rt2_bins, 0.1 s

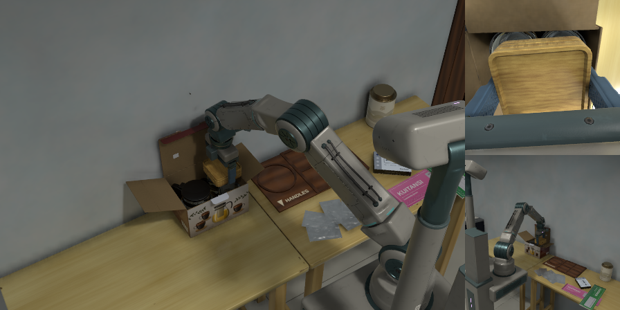R 665 166 910, 7 -2 -100, -100 -7 -7, 90. Base. Camera -489 733 2214, 64 -33 -70, -49 -87 -3

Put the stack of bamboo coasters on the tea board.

0 124 122 132 129 127 134 70 128 128 128
